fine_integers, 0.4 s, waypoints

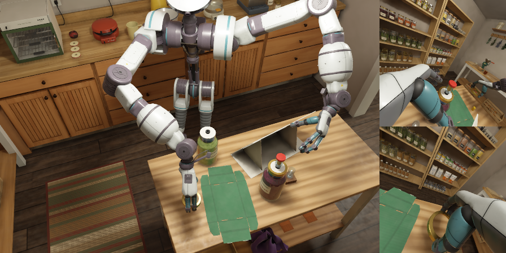R 814 135 151, 1 1 -100, 99 14 1, 80, tips 22 7 153, 34 108 154, 9 108 154. L 516 589 333, 18 -80 -57, -97 -24 2, 119, tips 21 14 152, 30 -130 154, 6 -130 154. Base. Camera 1492 271 1417, -66 -13 -74, -17 98 -2
81395,13532,15075,20631,23661,184,8027,2201,724,15339,3379,10787,15437,896,10796,15422,51630,58948,33254,18664,-14537,9532,11900,2140,1359,15191,2991,-12966,15358,578,-13017,15447,0,0,0

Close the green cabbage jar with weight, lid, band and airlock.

69660,14521,24221,21337,23130,-63,6564,2364,3838,15036,3258,9261,15357,886,9171,15213,51617,58937,33254,18676,-14542,9525,11900,2134,1348,15195,2994,-12955,15362,578,-13006,15449,4,-1,1
